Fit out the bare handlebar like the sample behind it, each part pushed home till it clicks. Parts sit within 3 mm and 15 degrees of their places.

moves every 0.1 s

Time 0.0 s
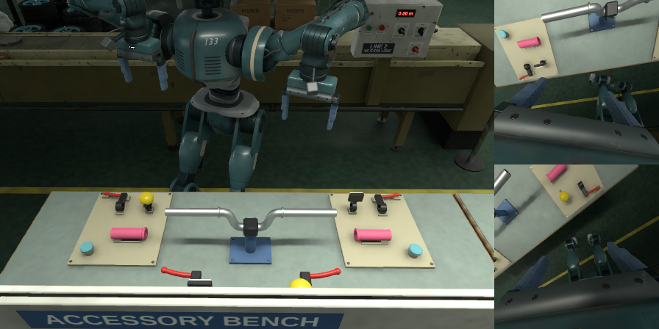C540 R429617474500600500408500539110e379574529 L538627442499600500408499540110e574578508

hold
B501502502
B505506508
B509512517
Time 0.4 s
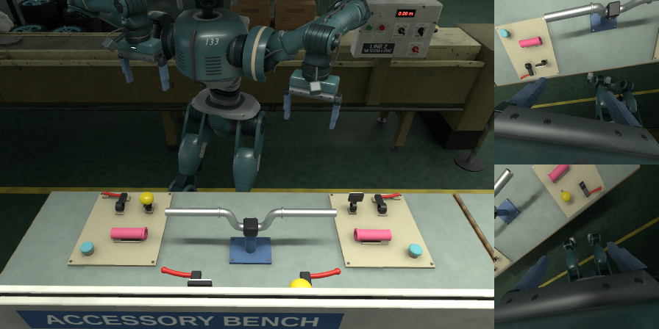C540 R431616472500600500408500538110e380574527 L541627442499600500408500539110e575578508

B514519525
B517525532
B521530538
B523533543
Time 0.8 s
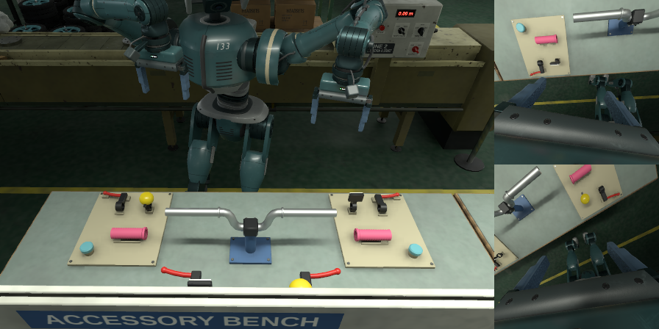C540 R445616460500600500405500530110e390574509 L557627439499600500405499531110e586578508

B525536547
B526538549
B526538549
B525537548
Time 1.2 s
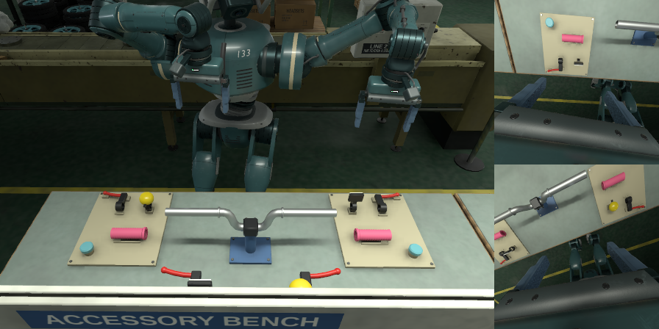C540 R475617440500600500401500515110e410574483 L589627436499600500401499516110e604578509

B524535545
B522531541
B519527535
B515522529
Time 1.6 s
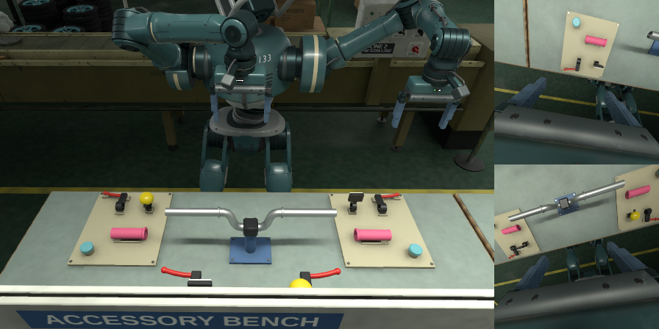C540 R498617428500600500400500504110e430574463 L612627438499600500400499504110e620578512

B511516522
B507510514
hold
hold
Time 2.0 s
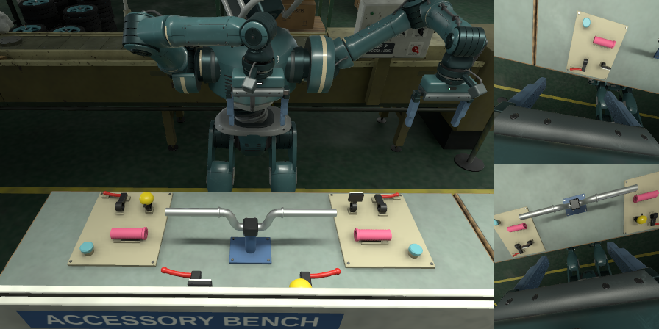C540 R506617426500600500400500500110e438574456 L619627439499600500400499501110e625578514

hold
hold
hold
hold
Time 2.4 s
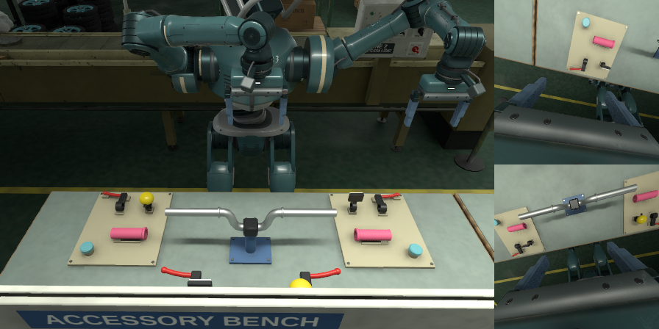C540 R505617426500600500400500500110e437574456 L618627440499600500400499501110e625578514

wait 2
L500501499499501500500
L501502497498502501500
L502504495496503501500
L503507492493505502500
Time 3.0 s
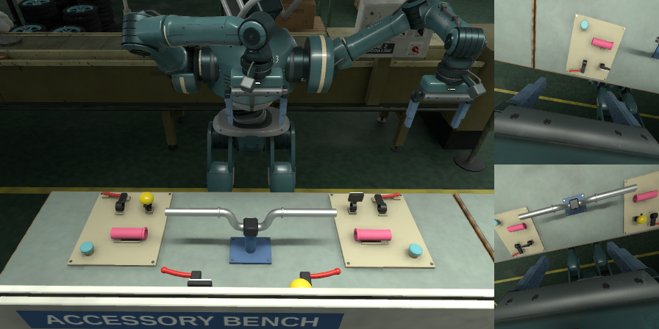C540 R505617426500600500400500500110e437574456 L619628439498600498400499503110e626579514

L503509489491507502500
L503510485489508502500e509516506
L502512481486510501500e510518506
L501513477484512501500
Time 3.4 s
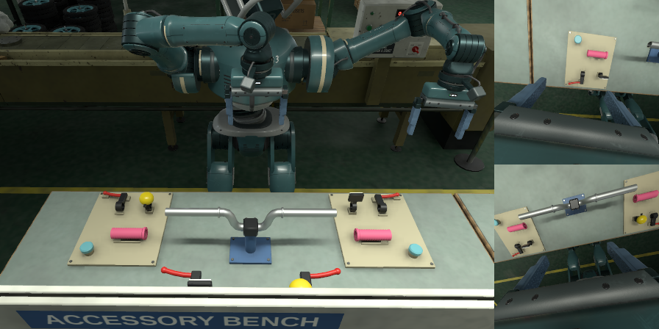C540 R505616426500600500400500500110e437574456 L620632432495598481401498515110e630586517

L500513474482514500500
L497513470480515499500
L492511466478517498500
L486507462475519497500
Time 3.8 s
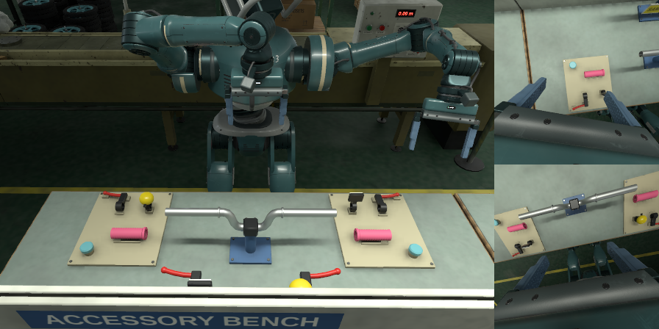C540 R505617426500600500400500500110e437574456 L619638420489589456407506537110e636600517

L478502458472520496500e509544493
L469495456469521494500e507546487
L459487455467523493500e503545481
L447476456464524492500e500543475
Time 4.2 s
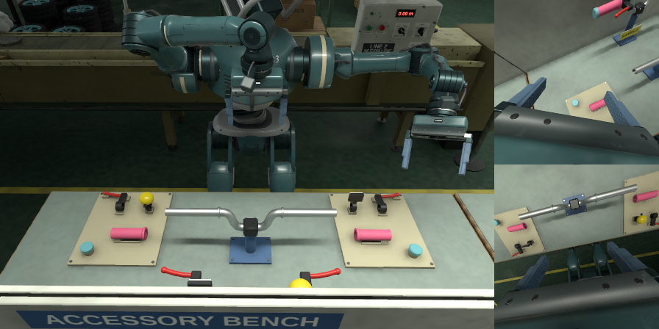C540 R505616426500600500400500500110e437574456 L609637404479569431421529553110e638619512

L437466461460523490500e495541470
L430453467455522489500e491538467
L437450474454518487500e490529469
L458455482456511486500e492516478
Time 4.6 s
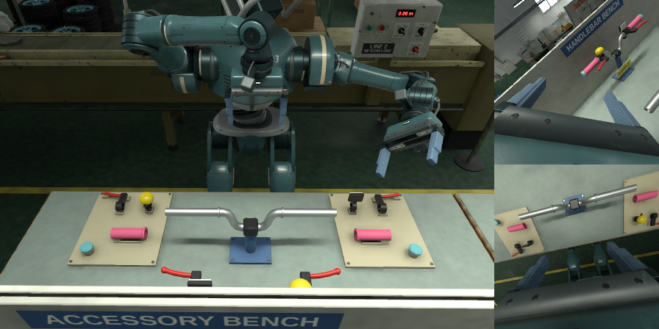C540 R505616426500600500400500500110e437574456 L580619387458519411449576541110e635635499

L481462489459504484500e496507490
L495464497461502482500e500497498
L495462506461503479500e502491501
L488459516459505475500e502489500
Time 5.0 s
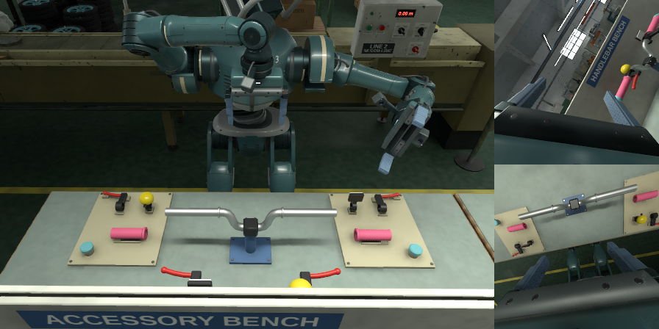C540 R505617426500600500400500500110e437574456 L574602385452479415474596491110e635635496

L478460526459508472500e501488498
L472469533460510470500e501488498
L469482537462512469500e501488498
L469498539465514468500e501488498
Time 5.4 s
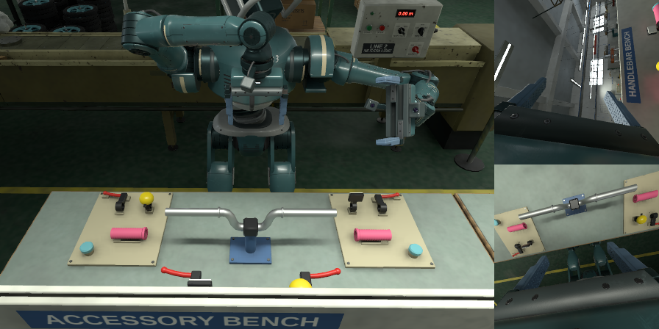C540 R505617426500600500400500500110e437574456 L563589398429462441508579439110e635630495

L472512539468514467500
L478524537472515466500
L485534533476515466500e501490500
L493541528480514466500e501489501
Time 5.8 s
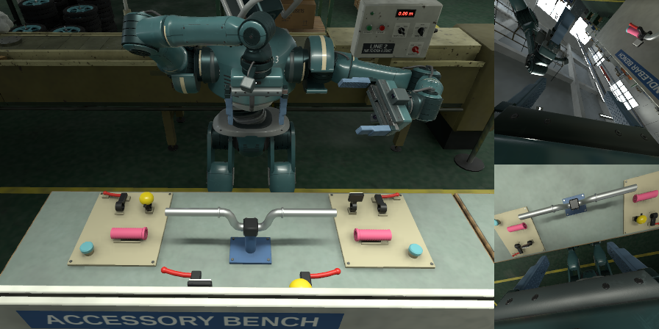C540 R505616426500600500400500500110e437574456 L554598413406484471521539410110e635626495

L500544525483514467500e501491501
L507546521487513468500e501494501
L514545517490512470500e501494501
L520542514492510472500e502494502
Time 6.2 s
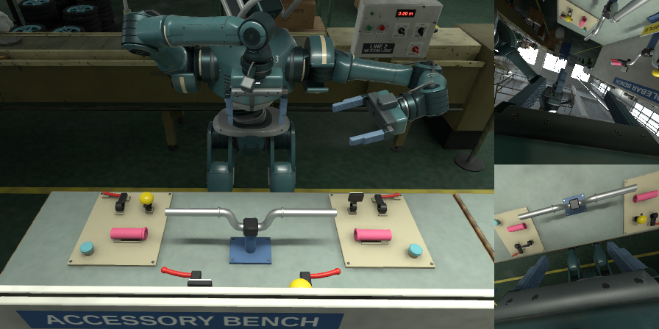C540 R505617426500600500400500500110e437574456 L556617422404525488515510402110e636623496

L523538511494509474500e502495502
L524533510496508477500e500496500
Re500499501 L524528508498507480500e500495501
L523523507499505482500
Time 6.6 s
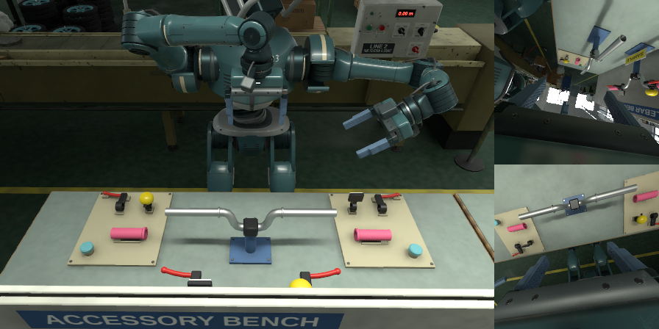C540 R505617426500600500400500500110e437574456 L566631427417555496505500400110e636620497

L521518506499504485500
L517514504500503488500
L513510503500502491500
L508506502500501495500
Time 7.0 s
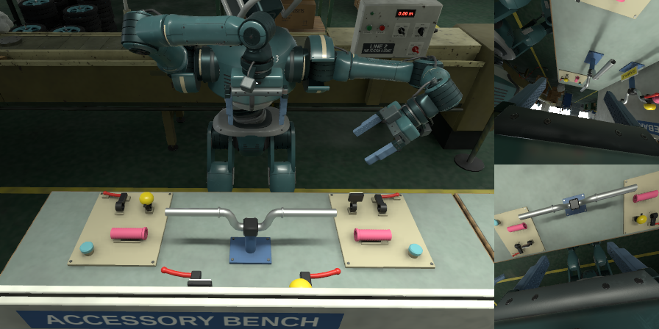C540 R505617426500600500400500500110e437574457 L573637428428569499500499400110e636620497

hold
L501501500500500499500
hold
hold
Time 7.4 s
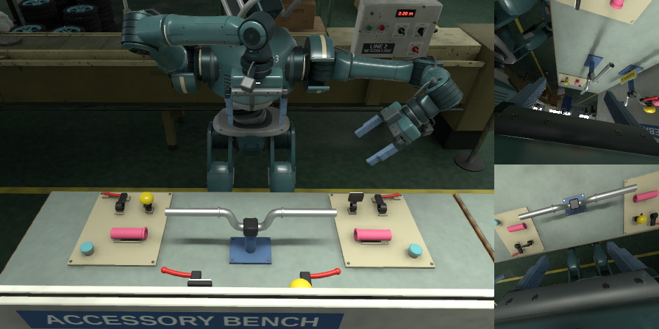C540 R505617426500600500400500500110e437574457 L574638429429571499500499400110e636620498

R501501500500500500460
R504504501501502499460
R508509502502505498460
R515518504504510496460
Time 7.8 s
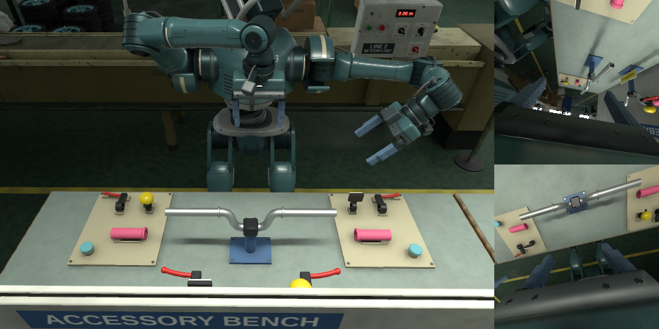C540 R508619426502600502400502505087e438575456 L574638429429571499500499400110e636620498

R521526505505513494460
R526531506507516493466
R528532506507517493500
R528532506507517492500
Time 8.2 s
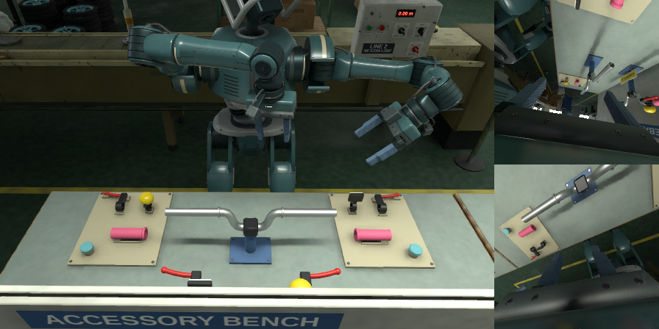C540 R518632429513599510405510529051e441580452 L574638429429571499500499400110e636620498

R528532506507517492500
R528533506507518492500
R528533506507518492500e508514493
R528532506507517492500
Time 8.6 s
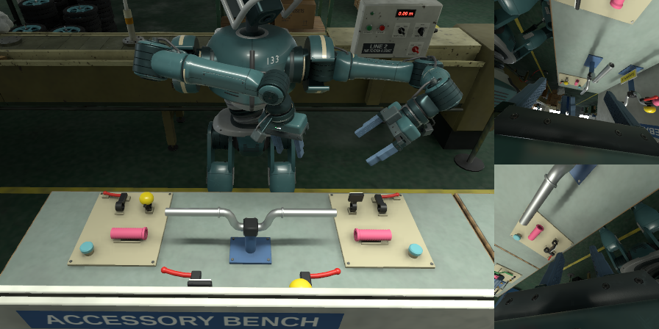C540 R530646432527595515417515553048e444587448 L574638429429571499500499400110e636620497

R528532505507517493500
R528532505507517493500
R528532505507517492500
R528532505507517492500
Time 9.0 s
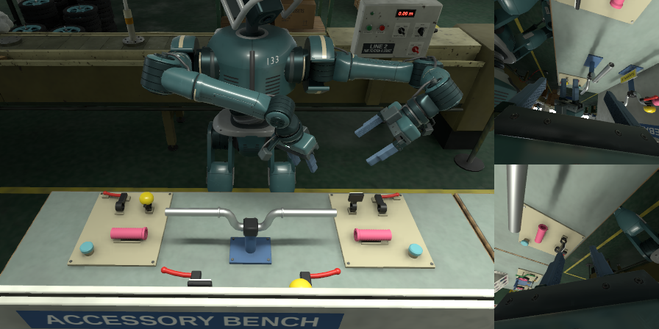C540 R542659434541590516434516574048e448594445 L574638429429571499500499400110e636620497

R528531504507518492500
R528531504506518492500
R528531504506517492500
R528532505507517493500e519514498
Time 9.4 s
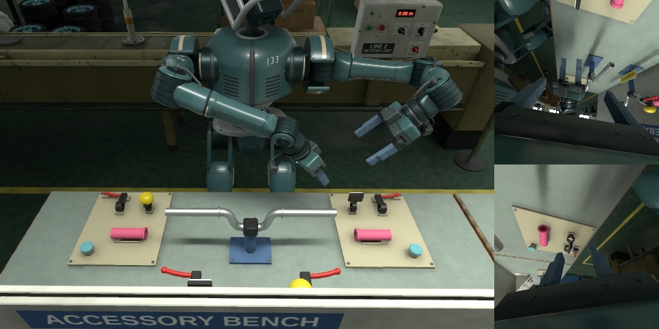C540 R554673436554583513457514589048e453602443 L574638429429571499500499400110e636620497

R528532504507518493500e522511500
R528531503507518492500e524511501
R527531503507517492500
R527531503507517492500
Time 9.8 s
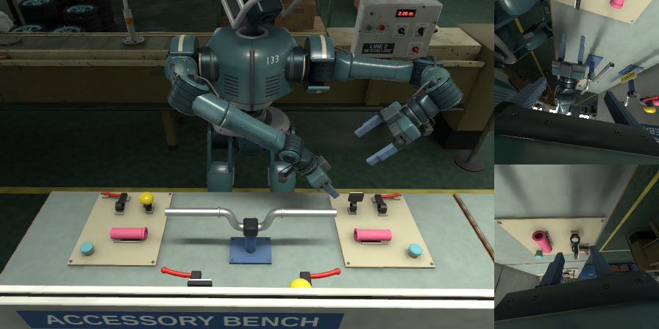C540 R564684437564577507479508597048e463607443 L574638429429571499500499400110e636620497

R526530502506517493500
R523524501505514494500
R518517500503510496500
R511511499502505498500
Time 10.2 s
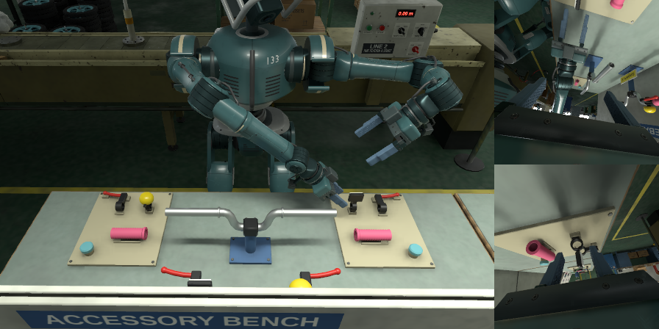C540 R575695438571570499501501600048e475611446 L574638429429571499500499400110e636620497

R506506499
R502503500
hold
hold
hold
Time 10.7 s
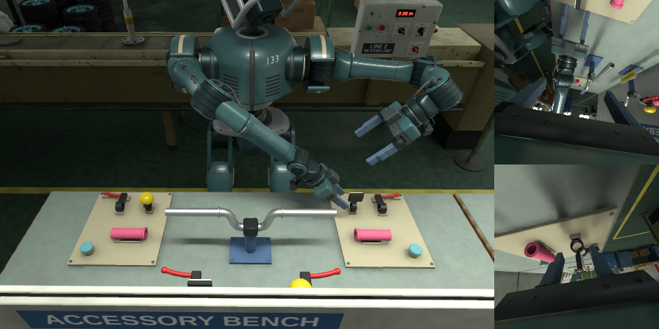C540 R576697438571570499501501600048e477613446 L574638429429571499500499400110e636620497

R504504500
R508509500
R514515501500500501500
R517518501e508532503 Le500500499
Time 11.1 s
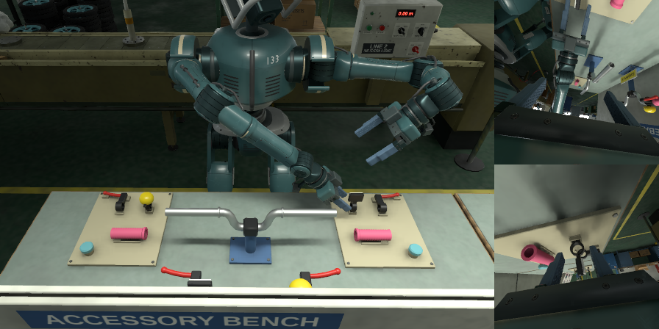C540 R579700438571571499501500600048e479617447 L574638429429571499500499400110e636620497

R516516501e504535502
R511512498e501528502
R505506499
R502503500
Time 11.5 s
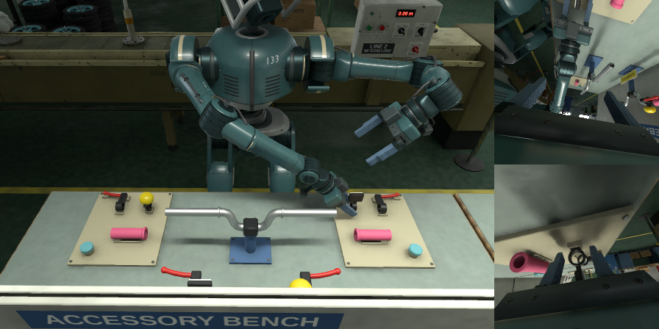C540 R584705438570571499501500600048e480629448 L574638429429571499500499400110e636620498

hold
hold
R500500500500500500460
R500500500500500500460
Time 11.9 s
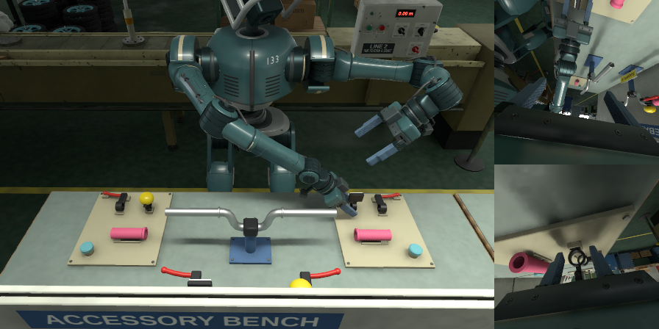C540 R584705438570571499501501600043e480629448 L574638429429571499500499400110e636620498

R500500500500500500460
R500500500500500500461
hold
hold
R500499500
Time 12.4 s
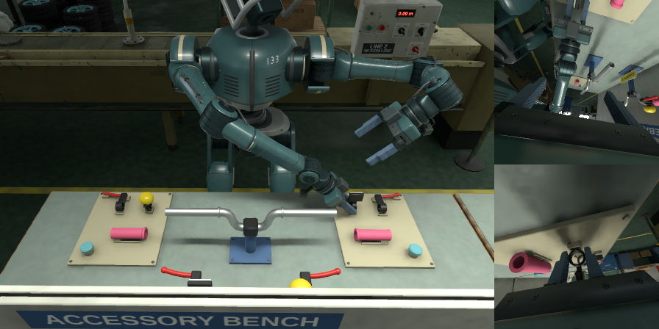C540 R584705438570571499501501600029e480629448 L574638429429571499500499400110e636620497

R500493500e497499498
R498485500e494493496
R492474500e484486492
R482467499e473482488
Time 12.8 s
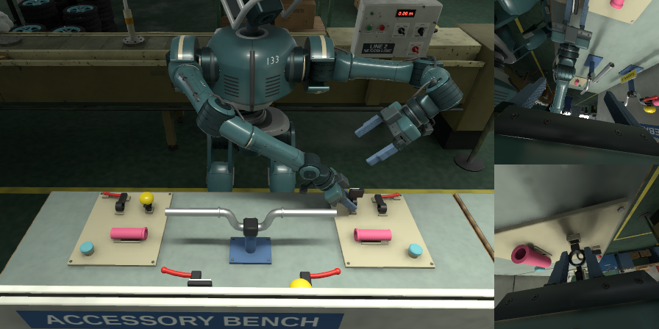C540 R583701438570571499501501600029e477625446 L574638429429571499500499400110e636620497

R467471499e463477487
R453479498 L499500500500500500460e499498500
R446486498 L493502501500500500460e500498500
R444490498 L485505502500500500460e499498498
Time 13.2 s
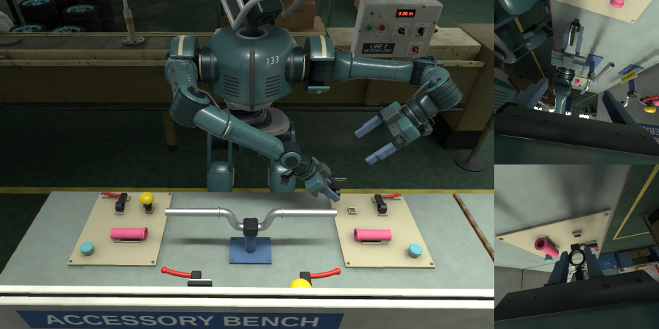C540 R568690437571571498501501600029e461614442 L574638429429571499500499400103e636620497

R443494498 L471512502500500500460e498501493
R443493498 L458516503500500500460e496501487
R443493498 L449519504500500500468
R443493498 L447520504
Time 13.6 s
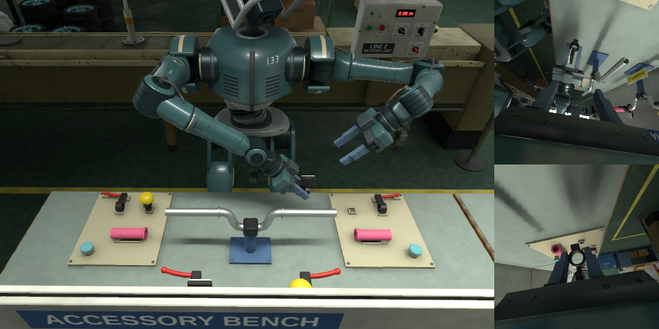C540 R542686436571571498501501600029e439607442 L557644430429571500499499400063e635620493

R443494498 L446521504
R443494498 L446521504
R443494499 L446520504e485502468
R443493498 L446520504e482501465
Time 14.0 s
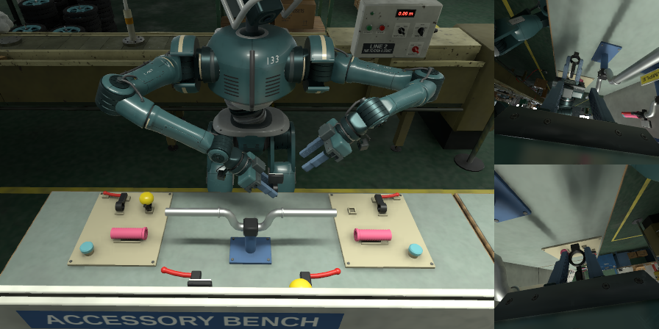C540 R518683435571571498501501600029e413610448 L534653432429571500499499400049e630622481

R443494498 L446520504
R444494498 L446521504
R444492497 L446520504
R444493496 L446521505
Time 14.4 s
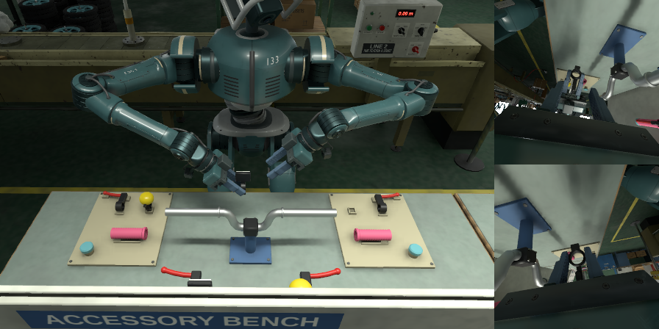C540 R494680433571571498501501600029e390616464 L511662434429571500499499400049e619624465

R444493494501500500500 L446520504
R444493492 L446520504e458502466
R444493491 L446521503
R445493488 L446521503
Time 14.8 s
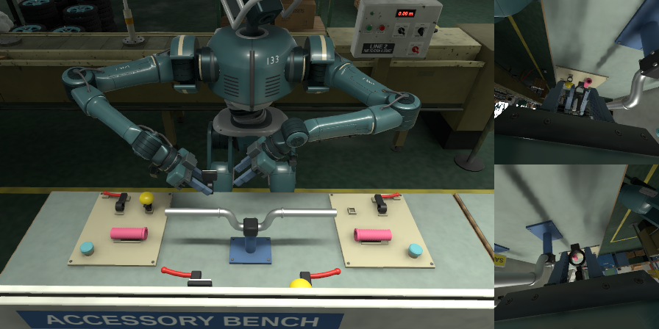C540 R470676430571571499501500600029e378619481 L488670435429571500499500400049e601625450

R446494484 L446521503
R448493479e495498513 L447521503
R454494472 L447521503
R460495464 L446521503e448514490
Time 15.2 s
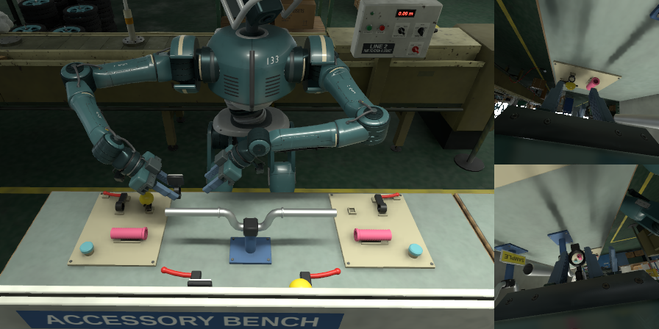C540 R451674424571571499501500600029e375620487 L469678437430571501499500400049e579631442

R469496458 L446521502e446513494
R478497457 L446522502e445512498
R491498466 L447522502
R502498478 L450522502
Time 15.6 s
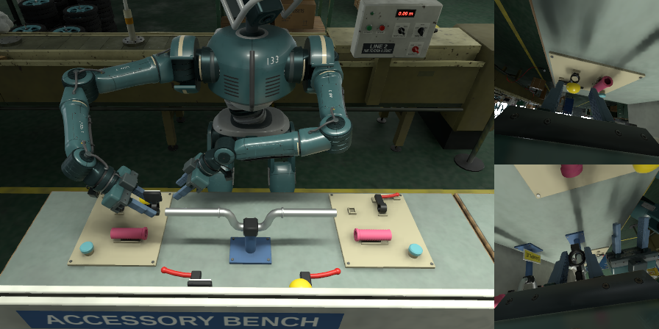C540 R439672407571570500501500600029e380620477 L445687439429571501499500400049e556636441

R507499490 L460520501
R507500497 L472517500
L484512498
R502500500 L492507498
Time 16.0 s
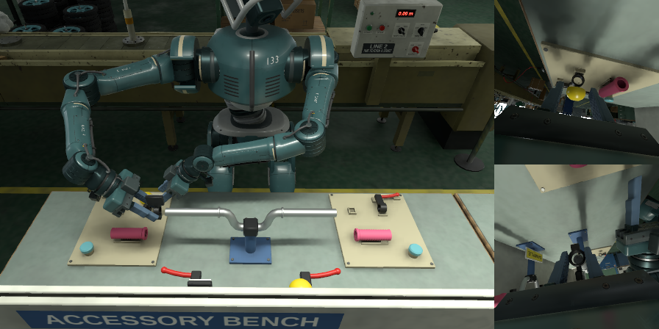C540 R441672403571571499501500600029e382620475 L429695440430571500499500400049e542641444

hold
L500501499500500501500
hold
L500500499500500500500
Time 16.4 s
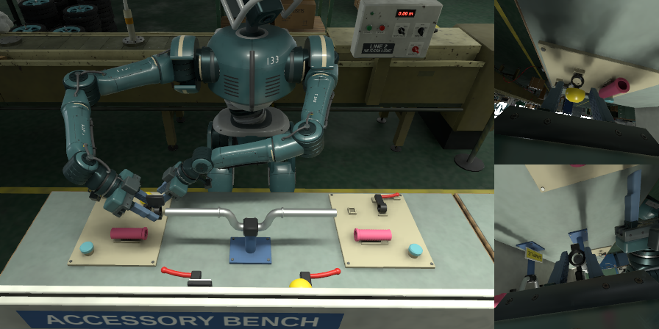C540 R442672403571571499501500600029e382620475 L429696440429570500499500400049e541642444

L500500500
L500501500
L497505499
L493509498
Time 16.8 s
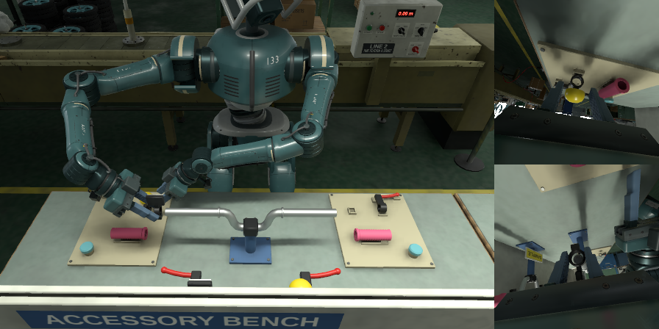C540 R442672403571571499501500600029e382620475 L428697439429571500499500400049e541643445

L487515499500501500500
L483518499
L484516500
L489511500
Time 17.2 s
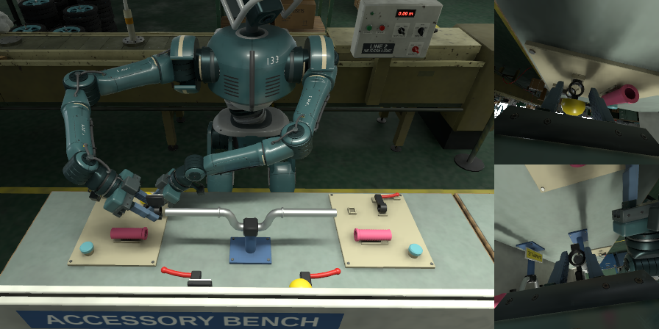C540 R442672403571571499501500600029e382620475 L422703439429571501499500400049e534647448

L495506500
L498502499
hold
hold
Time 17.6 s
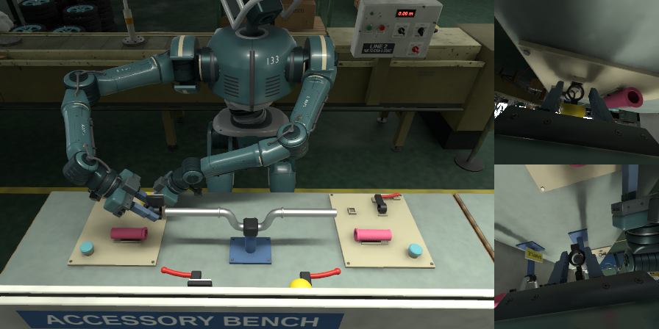C540 R442672403571571499501500600029e382620475 L421705439429571501499499400049e532648450

L500500500500500500460
L500500500500500500460
L500500500500500500460
L500500500500500500462
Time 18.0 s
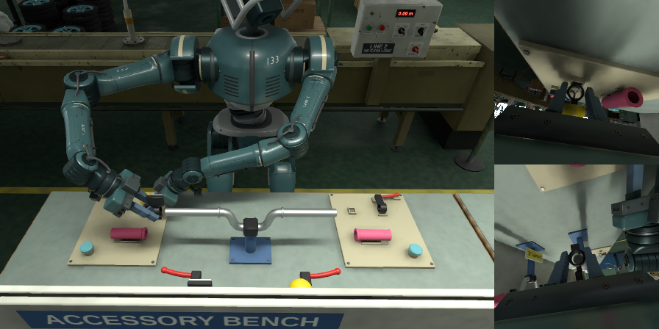C540 R442672403571571499501500600029e382620475 L421705439429571501499500400030e532648450

hold
hold
L500499500
L500493500
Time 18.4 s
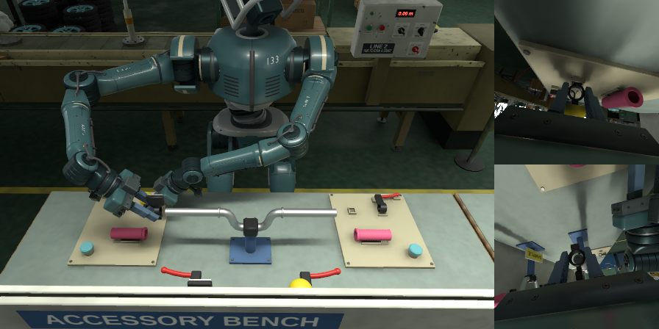C540 R442672403571571499501500600029e382620475 L421705439429571501499499400030e532648450

L501485500
L508474499
L518467498
L534470497
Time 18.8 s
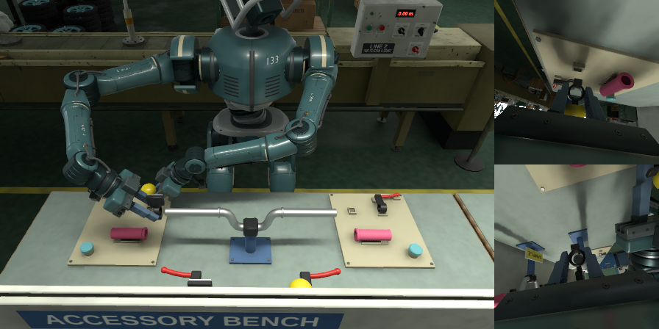C540 R442672403571571499501500600029e382620475 L426693438429570500499499400030e537642446

L547479497
L554487496
L556491496e555487492
L557493496e556489497
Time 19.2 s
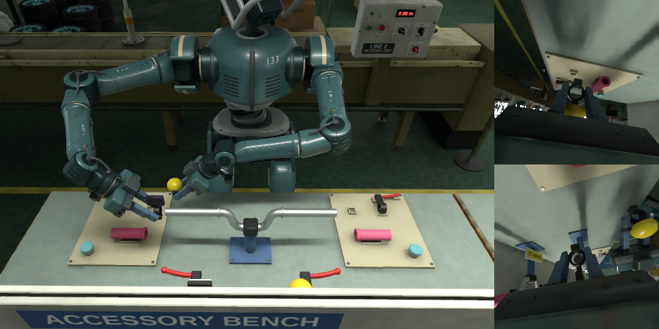C540 R442672403571571499501500600029e382620475 L448687437429570500499499400030e558637440

L557493496e557492502
L557493497e555492506
L557494497
R500500500 L557494496
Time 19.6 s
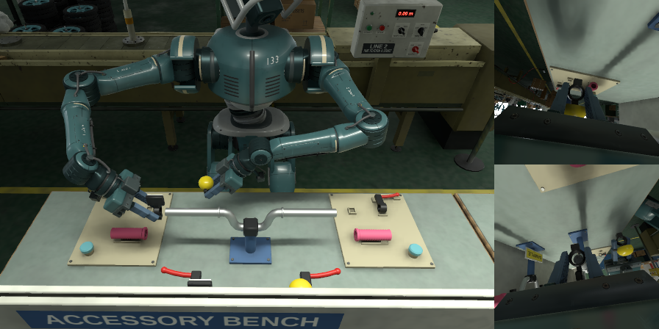C540 R442672403571571499501500600029e382620475 L469685436429570500499499400030e582633443

L556493496
L557493496
L557493496
L557493496
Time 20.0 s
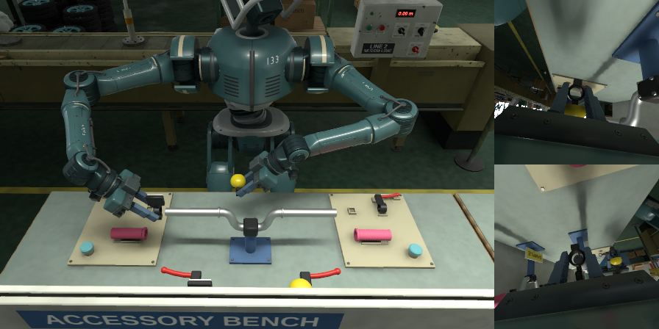C540 R442672403571571499501500600029e382620475 L496681434429570500499499400030e604631453

L557493496
L557494496e539493536
L556493495e535493537
L556493493
